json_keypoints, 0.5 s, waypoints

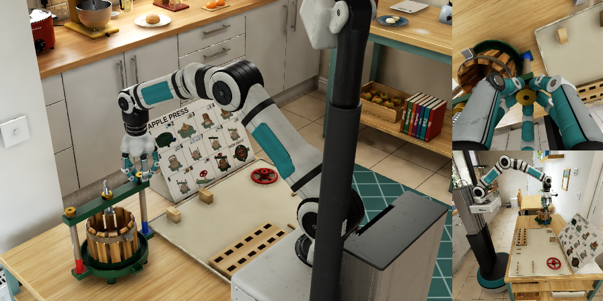R 712 30 265, 0 0 -100, -97 -25 0, 24, tips 0 -20 147, 17 -7 147, 11 15 146, -12 17 147, -21 -6 147. Base. Camera -503 912 1251, 60 -61 -52, -72 -70 0
{"arm": {"points": [712.5, 30.1, 385.0, 733.5, 35.5, 265.0, 691.2, 24.6, 265.1], "thumb": [0.0, -20.5, 146.5], "index": [17.3, -6.6, 146.8], "middle": [11.0, 15.0, 146.5], "ring": [-11.6, 17.0, 147.2], "little": [-20.8, -6.3, 147.1]}, "base": [0.0, 0.0, 0.000]}

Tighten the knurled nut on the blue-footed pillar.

{"arm": {"points": [712.2, 30.6, 385.9, 729.2, 48.3, 265.8, 694.8, 12.2, 266.0], "thumb": [0.0, -24.2, 146.6], "index": [21.1, -8.0, 146.6], "middle": [13.6, 17.9, 146.3], "ring": [-13.8, 20.4, 147.3], "little": [-24.7, -7.4, 147.5]}, "base": [0.0, -0.2, 0.000]}
